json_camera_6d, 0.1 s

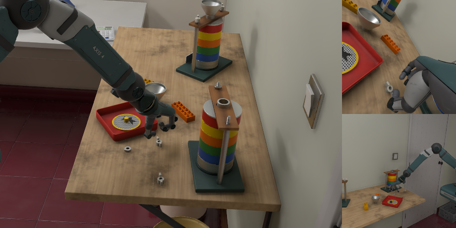R -32 61 1307, -5 83 56, 79 -30 53, 18, tips 17 24 106, 17 70 108, 6 44 74. Base. Camera 815, 5 -83 -55
{"arm": {"position": [-0.032, 0.061, 1.307], "rotation": [-0.605, -0.468, 0.644, 0.795, -0.304, 0.525], "gripper": 0.018, "thumb": [0.017, 0.024, 0.106], "index": [0.017, 0.070, 0.108], "middle": [0.006, 0.044, 0.074]}, "base": [0.000, 0.000, 0.000]}

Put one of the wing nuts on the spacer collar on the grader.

{"arm": {"position": [-0.032, 0.066, 1.311], "rotation": [-0.604, -0.468, 0.645, 0.795, -0.303, 0.525], "gripper": 0.017, "thumb": [0.017, 0.024, 0.106], "index": [0.017, 0.070, 0.108], "middle": [0.006, 0.044, 0.074]}, "base": [0.000, 0.000, 0.000]}
